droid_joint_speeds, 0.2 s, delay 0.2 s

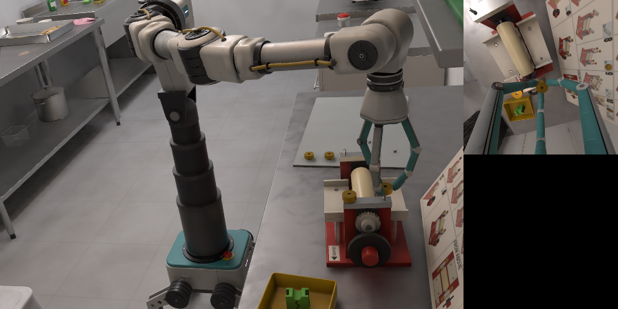R joints 96 54 -83 34 -98 98 -153, 621 -597 188, 0 0 -100, 67 -75 0, 21, tips 0 -13 198, 15 10 199, -16 9 199. Torso joints 388. Base. Camera 590 -1459 727, -26 85 -46, 97 22 -13

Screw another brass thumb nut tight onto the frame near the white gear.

[0.00, -0.02, 0.00, -0.04, 0.00, -0.01, -0.02, 0.96, 0.000, 0.000, 0.000, 0.000, 0.000, 0.000, 0.000, 0.000, 0.000, 0.000, 0.000, 0.000, 0.00]
